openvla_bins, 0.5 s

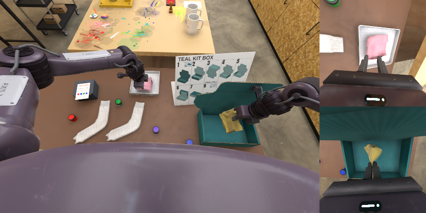R 365 58 625, -10 34 94, 100 3 9, 3. L -105 -144 779, 2 8 100, 5 -100 8, 26. Base. Camera 742, 0 -45 -89

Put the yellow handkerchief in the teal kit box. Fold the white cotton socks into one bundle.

118 136 150 128 120 132 6 128 128 128 128 128 128 60 128 128 128
